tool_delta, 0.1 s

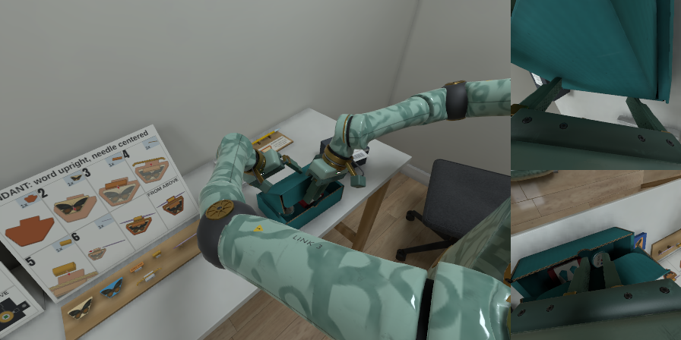R 100 537 438, -41 90 -13, -72 -41 -56, 22. L 25 545 522, 55 79 28, -82 57 1, 110. Base. Camera 1430, -7 69 72, 100 10 0

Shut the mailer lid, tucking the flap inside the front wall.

R498500499500500500501 L505506507493505501500 B500500500
